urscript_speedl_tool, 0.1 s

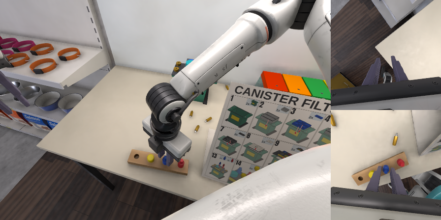R 1 452 189, 0 100 0, 71 0 -70, 28. L -452 313 293, 0 100 0, 72 0 69, 34. Base. Head -23 49. Camera 511, 0 75 66, 100 0 0

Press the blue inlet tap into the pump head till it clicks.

speedl(in_tool([-0.006, -0.007, 0.004, 0.00, 0.00, 0.00]), a=5) # right
rq_move(255) # right
speedl(in_tool([0.000, 0.000, 0.000, 0.00, 0.00, 0.00]), a=5) # left
rq_move(187) # left
set_base([0.000, 0.000, 0.00])
set_head([0.00, 0.00])
